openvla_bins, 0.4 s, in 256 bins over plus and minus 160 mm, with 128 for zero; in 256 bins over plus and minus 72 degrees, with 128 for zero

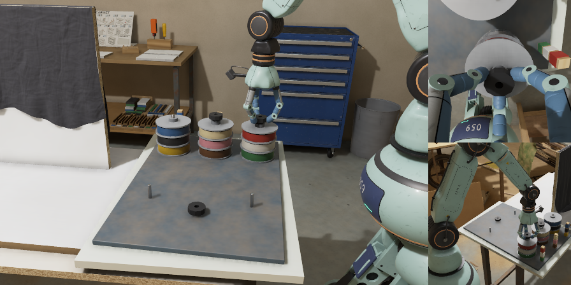R 130 -73 1074, -1 92 40, 74 -26 62, 33, tips 0 -24 147, 21 12 146, -21 12 146. Base. Camera 554, 2 -91 -41

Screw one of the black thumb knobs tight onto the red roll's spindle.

129 128 128 127 210 164 32 128 127 128 129 129 129 127 128 129 128 128 128
